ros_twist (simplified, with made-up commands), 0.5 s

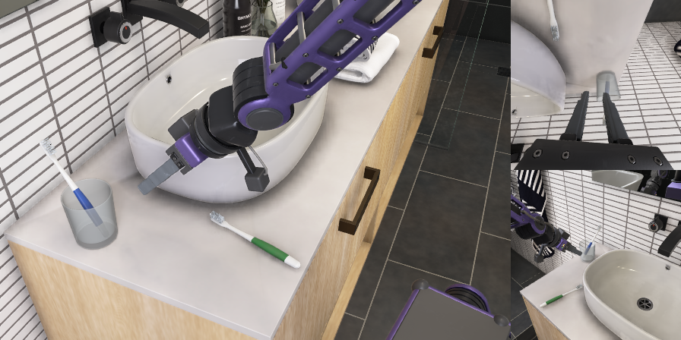R 631 177 117, 67 14 -73, -8 99 11, 26. Camera 177 585 602, 44 -65 -62, -83 -56 0

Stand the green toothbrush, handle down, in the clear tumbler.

twist: {linear: {x: -0.167, y: -0.100, z: -0.087}, angular: {x: -0.13, y: 0.63, z: -0.14}}
gripper: {position: 0.036}
